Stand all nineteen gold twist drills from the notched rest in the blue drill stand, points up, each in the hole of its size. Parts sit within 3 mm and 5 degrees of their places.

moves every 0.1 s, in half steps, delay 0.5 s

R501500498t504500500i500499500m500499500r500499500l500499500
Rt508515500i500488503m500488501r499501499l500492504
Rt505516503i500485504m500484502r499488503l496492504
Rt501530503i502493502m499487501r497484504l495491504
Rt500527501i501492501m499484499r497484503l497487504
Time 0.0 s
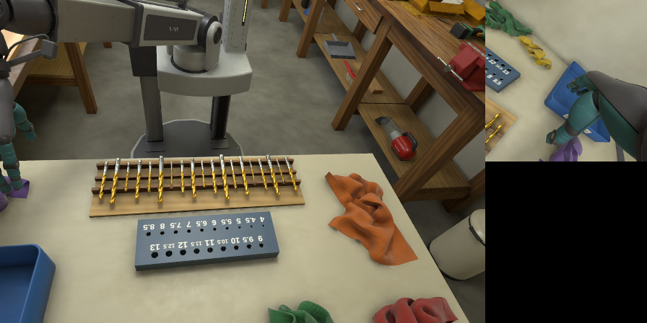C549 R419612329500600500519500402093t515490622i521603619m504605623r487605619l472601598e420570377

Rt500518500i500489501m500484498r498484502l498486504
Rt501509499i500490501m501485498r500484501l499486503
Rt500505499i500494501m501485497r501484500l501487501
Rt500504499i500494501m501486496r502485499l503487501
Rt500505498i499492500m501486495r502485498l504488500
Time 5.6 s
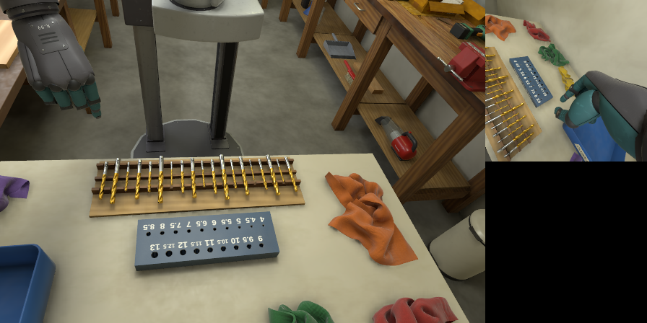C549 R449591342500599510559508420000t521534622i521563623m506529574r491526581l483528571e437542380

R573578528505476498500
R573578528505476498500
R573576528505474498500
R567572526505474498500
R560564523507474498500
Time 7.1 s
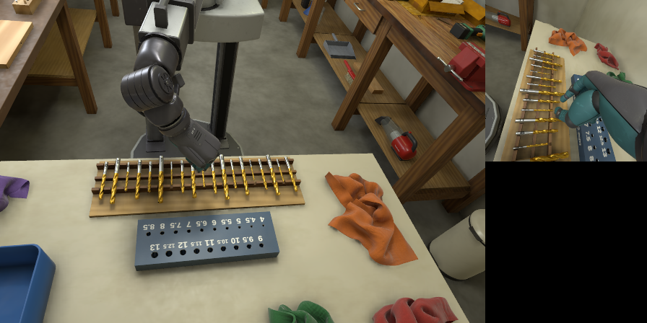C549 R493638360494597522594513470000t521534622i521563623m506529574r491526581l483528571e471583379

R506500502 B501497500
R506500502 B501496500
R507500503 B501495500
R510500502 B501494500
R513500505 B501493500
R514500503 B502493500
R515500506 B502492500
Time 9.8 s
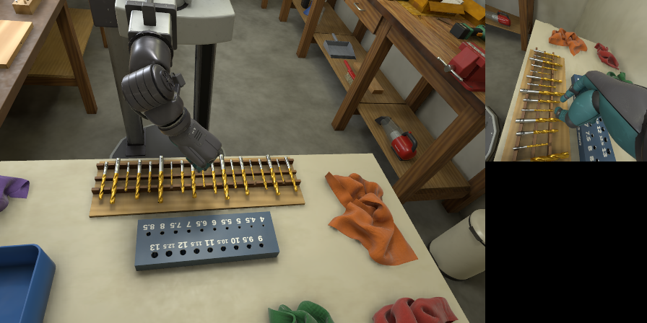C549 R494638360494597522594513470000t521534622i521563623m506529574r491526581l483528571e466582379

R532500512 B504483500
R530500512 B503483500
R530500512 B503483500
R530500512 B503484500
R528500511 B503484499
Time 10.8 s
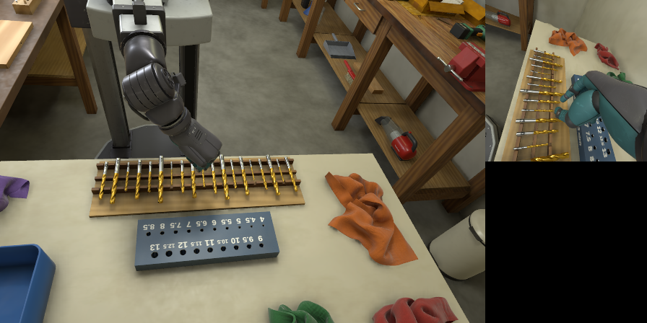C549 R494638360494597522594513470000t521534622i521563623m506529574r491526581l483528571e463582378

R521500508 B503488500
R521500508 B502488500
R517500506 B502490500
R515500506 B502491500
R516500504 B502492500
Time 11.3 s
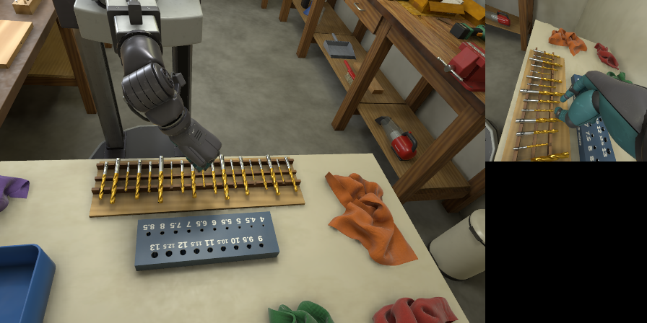C549 R494638360494597522594513470000t521534622i521563623m506529574r491526581l483528571e462582378

R514500503 B501492500
R511500504 B501493500
R507500503 B501494500
R508500501 B501496500
R506500500 B501497500
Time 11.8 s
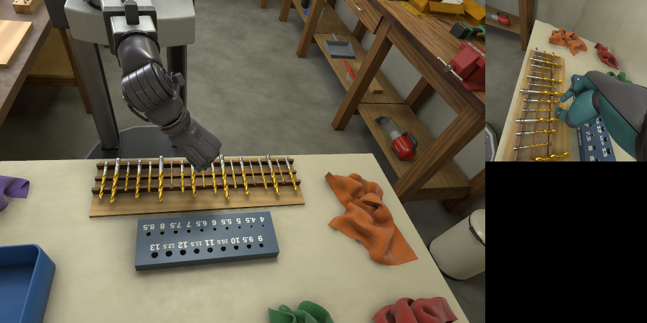C549 R493638360494597522594513470000t521534622i521563623m506529574r491526581l483528571e460582377

B501498500
R500500500
hold
hold
R506510500503490499500
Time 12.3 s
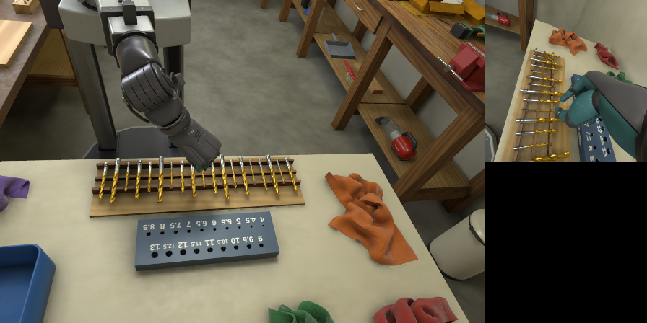C549 R493638360494597522594513470000t521534622i521563623m506529574r491526581l483528571e460582377

R518522505505478498500
R534544513507470498500
R547560518508464497500
R556570522510462497500
R554568521510462497500
R540552518508468497500
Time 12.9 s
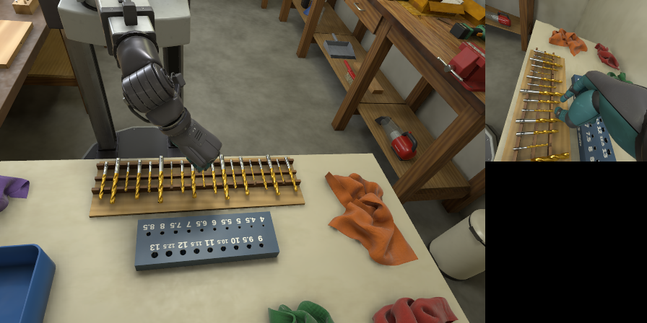C549 R494638361493597522595513472000t521534622i521563623m506529574r491526581l483528571e460583376

R524532509505478498500
R511514504503488499500
R502504501
hold
hold
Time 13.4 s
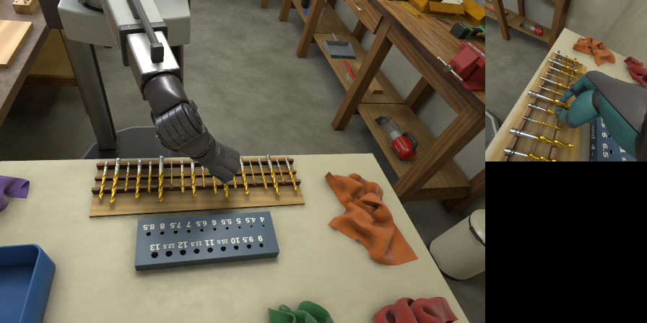C549 R506654366487596526599512504000t521534622i521563623m506529574r491526581l483528571e474597369

hold
hold
R497500497
R497498497
R497498497
hold
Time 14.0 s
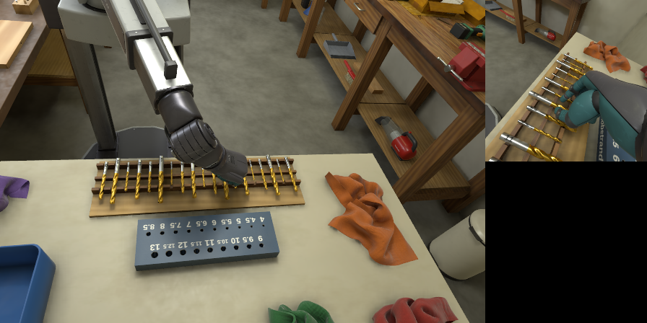C549 R509658367485595527598511515000t521534622i521563623m506529574r491526581l483528571e478601367

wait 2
R499506497
R499512497
R500520500501498498500
R500524500
R498520499
R498512499498500499500
R499504497i499499500
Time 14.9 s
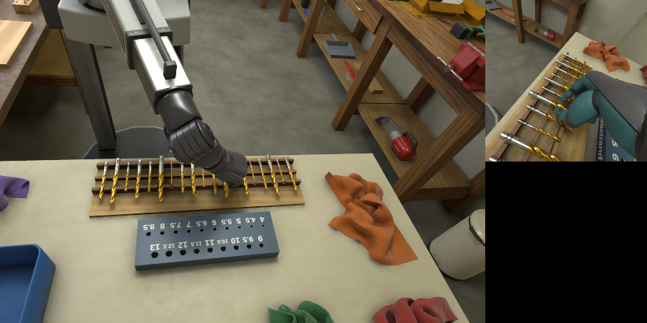C549 R509658367485595527598511515000t521534622i521563623m506529574r491526581l483528571e478601367

R499502497
hold
hold
Rt500502501i501494499
hold
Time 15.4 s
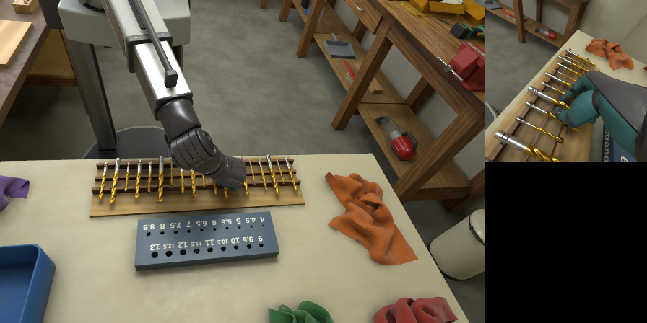C549 R509663367486595527598510516000t521534622i521563623m506529574r491526581l483528571e478606366

Rt500502500i500494498
Rt500504499i499492498
Rt501506498i499491498
Rt501508498i500493499
Rt501509497i500490497
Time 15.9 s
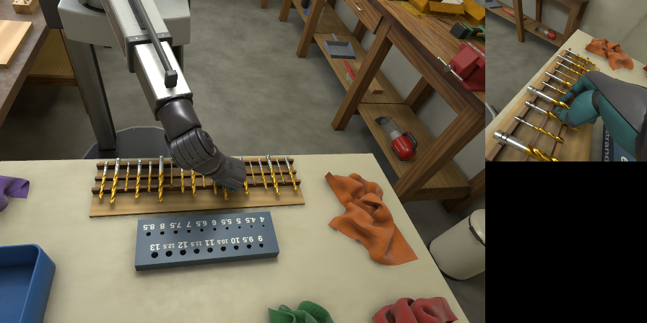C549 R509663367486595526598510516000t521534623i521560622m506529574r491526581l483528571e478606367

Rt501510496
Rt501511495i499490497
hold
hold
hold
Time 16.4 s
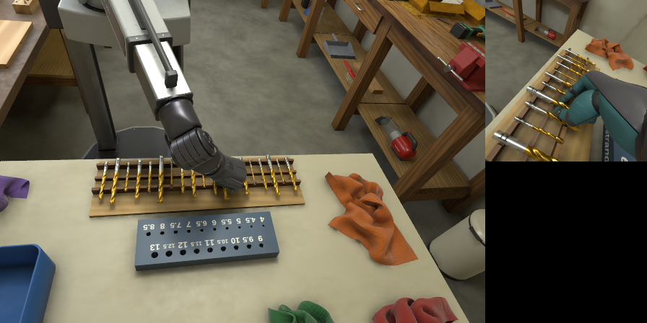C549 R510663367486595526598510516000t521535623i521559622m506529574r491526581l483528571e478606367

hold
hold
R498494499
R498490499
R499484497
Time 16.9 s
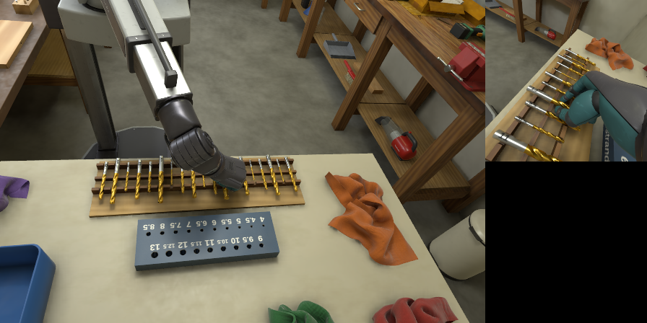C549 R509663367486595526598510516000t522536622i521559622m506529574r491526581l483528571e478606367

R499478497
R498474499
R498474499
R498482499
hold
hold
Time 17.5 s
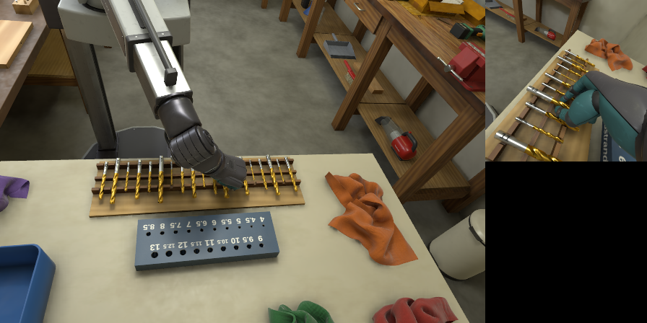C549 R509662367486595526598510516000t522536622i521559622m506529574r491526581l483528571e478604367

hold
R497490497493504502500
R493480495481506504500
R486472486473508504500
R478468472467510507500
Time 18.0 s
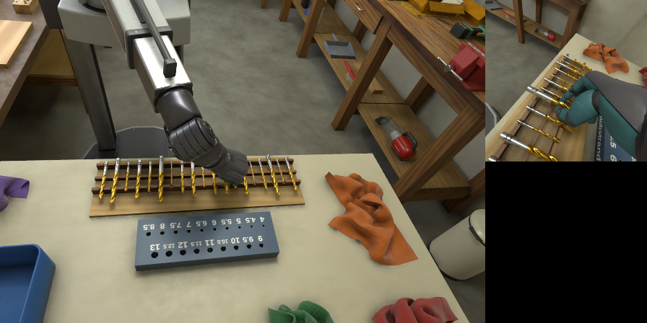C549 R509657367486595526598510516000t522536622i521559622m506529574r491526581l483528571e478600367

R472470461465512508500
R469474458463512507500
R468476455464512505500
R468478455464512505500
R469480454465512508500
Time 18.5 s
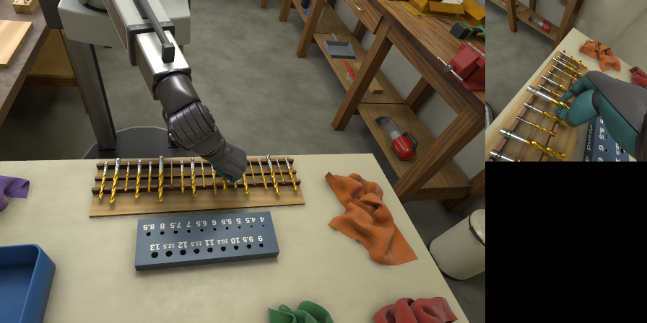C549 R508653365485598513599514509000t522536622i521559622m506529574r491526581l483528571e477596372

R469482454465512508500
R469484454465512508500
R469484452463512507500
R469484452463512507500
R469486452463512507500
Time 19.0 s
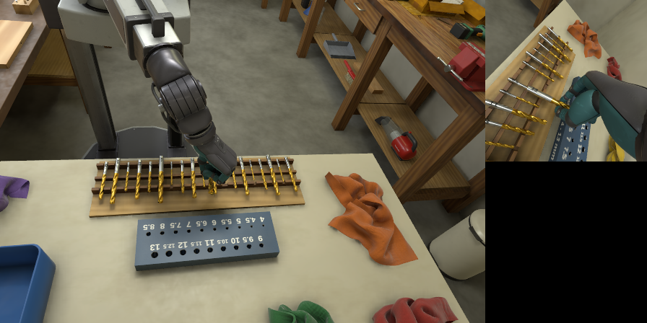C549 R500647353479596484598520493000t522536622i521559622m506529574r491526581l483528571e472588380

R469488452463512507500
R470490450463512507500
R469490452465512508500
R467490451465514508500
R467492451463514507500
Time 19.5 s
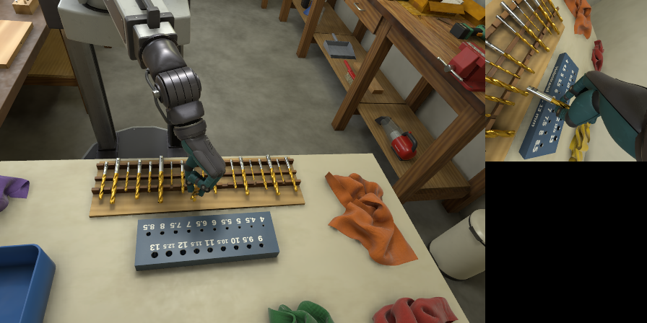C549 R492642340469585458594522475000t522536622i521559622m506529574r491526581l483528571e468586385

R469494452463512507500
R469494452463512507500
R470498454465512508500
R474502462465512508500
R480504469465512508500
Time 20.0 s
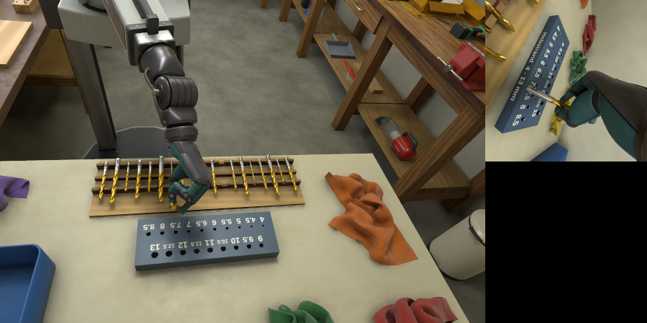C549 R483639327458566438589517459000t522536622i521559622m506529574r491526581l483528571e467591388

R488506480470510506500
R494506489477508504500
R496504494486504503500
hold
R499500497
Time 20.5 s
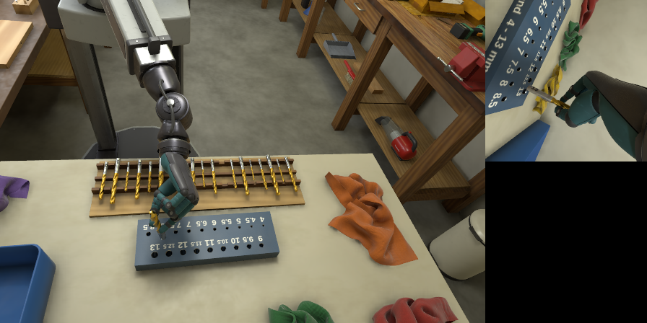C549 R476637315448541425584507446000t522536622i521559622m506529574r491526581l483528571e467601387

hold
hold
R497502497
R494506493
R493512491501500503500
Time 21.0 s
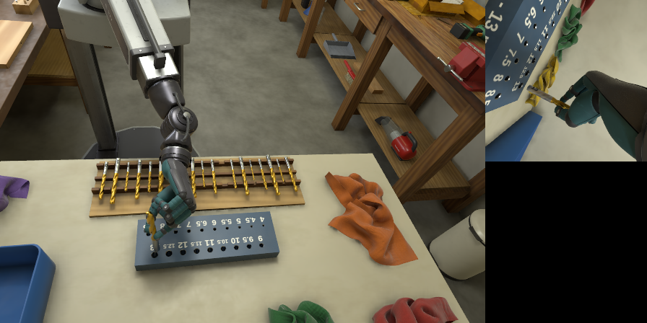C549 R475637313443529423581501441000t522536622i521559622m506529574r491526581l483528571e469609387

R495516492
R496518494
R497518497502500501500
R499512497
R499508497
hold
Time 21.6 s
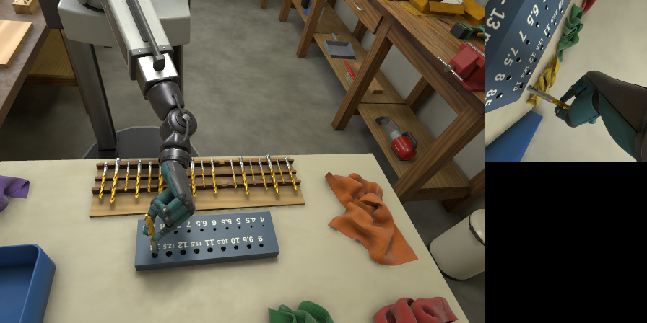C549 R474638312443528423581501441000t522536622i521559622m506529574r491526581l483528571e468610386

hold
hold
R498506499
R498514499498500499500
R498520499
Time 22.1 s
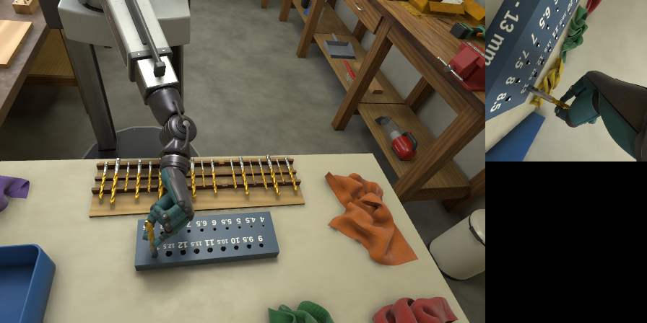C549 R474642312443528423581503441000t522536622i521559622m506529574r491526581l483528571e468613385

R498520499
R498518499
R498512499
R499506497
hold
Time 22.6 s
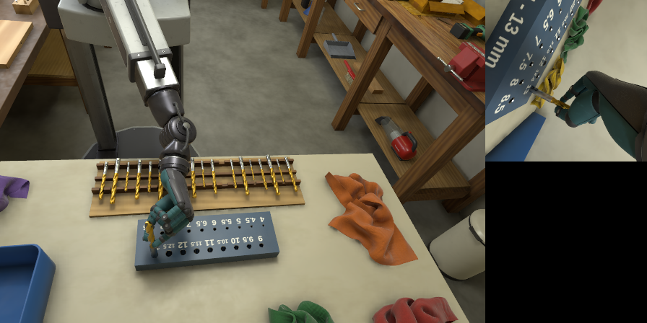C549 R474644312443528423581503441000t522536622i521559622m506529574r491526581l483528571e468614385

hold
R498500499
hold
hold
Rt499496501i500506501
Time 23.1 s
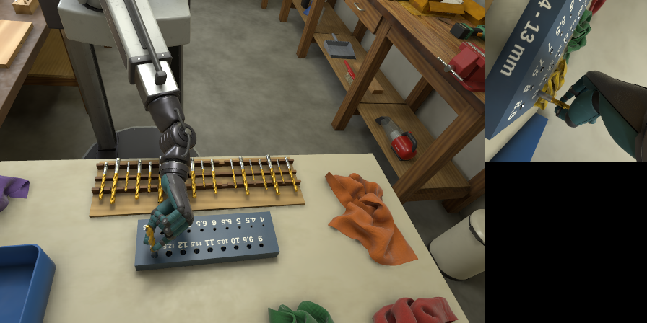C549 R474648312443528423581503441000t522536622i521559622m506529574r491526581l483528571e468618385

Rt498494502
Rt498493502i500506501
Rt499497500i500503500
Rt501502499i500499500
Ri500497500
Rt501503500
hold
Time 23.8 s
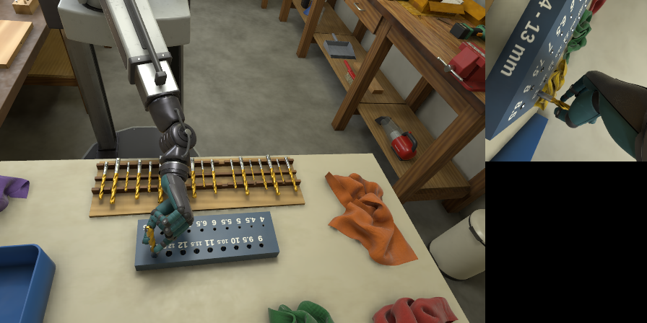C549 R474648312443528423581503441000t521532623i522564623m506529574r491526581l483528571e468618385

Rt500501500
hold
hold
hold
hold
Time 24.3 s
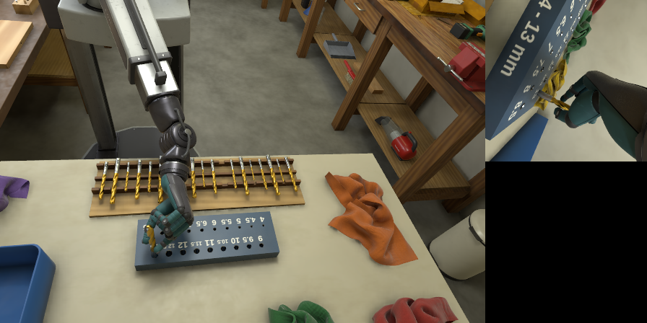C549 R474648312443528423581503441000t521533623i522563623m506529574r491526581l483528571e468618385

hold
R503496503
R507492509503500499500
R512486518510496497500
R516480525520494497500
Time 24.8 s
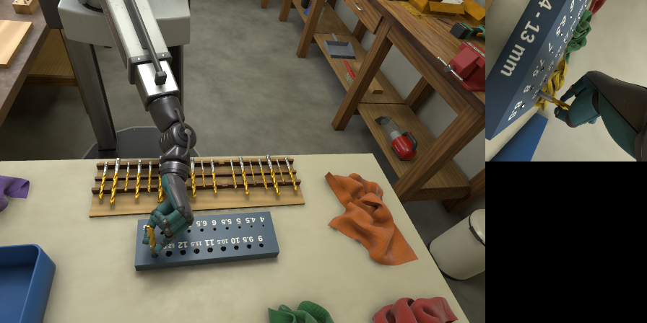C549 R474648312443528423581503441000t521534623i522563623m506529574r491526581l483528571e468618385

R510478530530490494500
R504478529535488492500
R500480528538488491500
R499484525537488493500
R500488523540486492500
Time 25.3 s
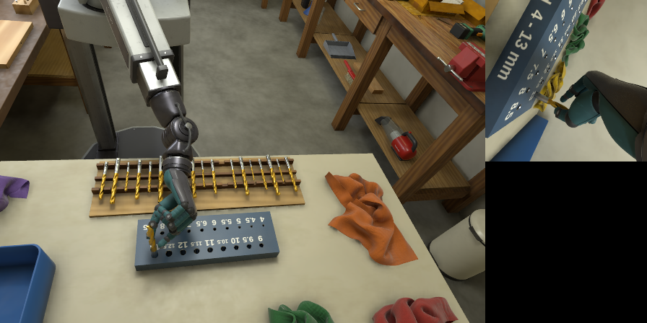C549 R476646315445532423582504443000t521534623i522563623m506529574r491526581l483528571e469615387

R498490521540486492500
R498492521540486492500
R496492522540486492500
R493494523540488492500
R490498526540488492500
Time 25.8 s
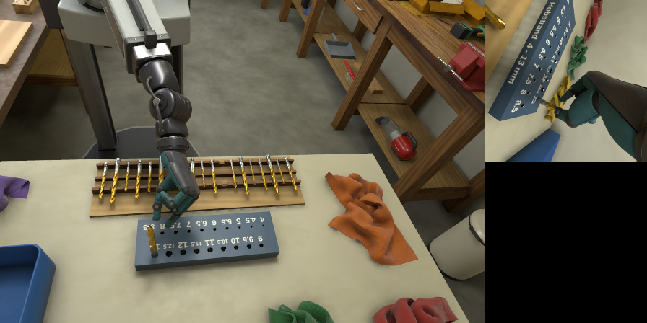C549 R477642323454558432588516454000t521534623i522563623m506529574r491526581l483528571e465599388

R488502532539486494500
R485504539539486494500
R480510546542488492500
R476516551542488492500
R475528555542488492500
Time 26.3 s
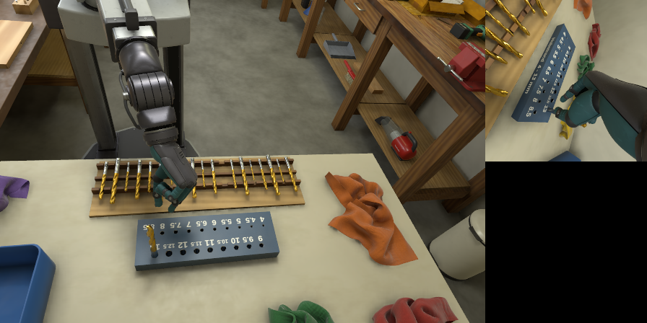C549 R477640330466581452593522472000t521534623i522563623m506529574r491526581l483528571e459587382

R477538555541488494500
R479548550541488494500
R480554546541488494500
R482550540541488494500
R484542537539488494500
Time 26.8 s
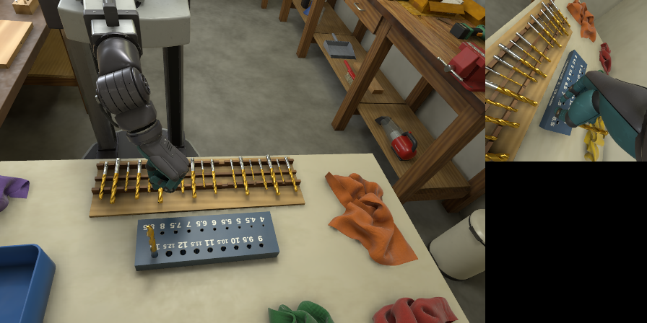C549 R474642342477595478597522491000t521534623i522563623m506529574r491526581l483528571e451584376

R487530529534490494500
R489520524527492497500
R492510514515496499500
hold
hold
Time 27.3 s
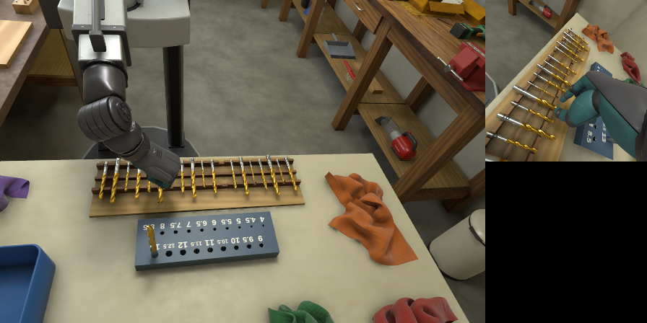C549 R469654356484598509598516509000t521534623i522563623m506529574r491526581l483528571e445593369

hold
hold
hold
R500502500
hold
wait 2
